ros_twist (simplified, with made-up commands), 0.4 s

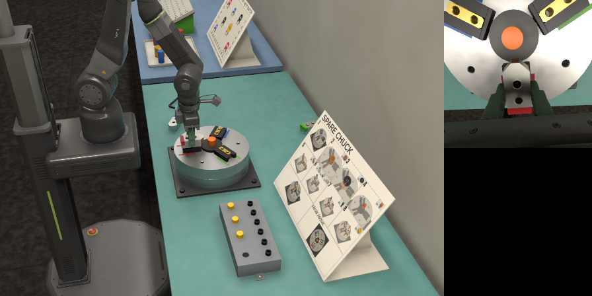R 343 -138 133, 0 5 -100, 0 -100 -5, 34. Base. Camera 183 -1457 1051, 16 80 -59, 98 -20 0

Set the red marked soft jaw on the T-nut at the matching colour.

twist: {linear: {x: 0.002, y: 0.006, z: -0.003}, angular: {x: -0.06, y: 0.02, z: 0.00}}
gripper: {position: 0.020}
cmd_vel: {linear: {x: 0.000, y: 0.000}, angular: {z: 0.000}}
